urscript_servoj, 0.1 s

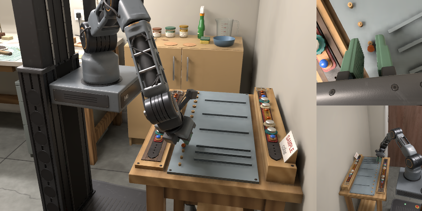R joints 45 53 89 37 68 34, 446 -238 40, 15 65 -75, 98 -22 0, 21. Torso joints 526. Base. Camera 654 -1089 528, -29 87 -41, 95 32 -1
servoj([0.7880, 0.9198, 1.5535, 0.6480, 1.1942, 0.5942])
rq_move(198)
set_torso([0.526])
set_base([0.000, 0.000, 0.0000])

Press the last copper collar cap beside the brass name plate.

servoj([0.7853, 0.9239, 1.5563, 0.6518, 1.1899, 0.5918])
set_base([0.000, 0.000, 0.0002])
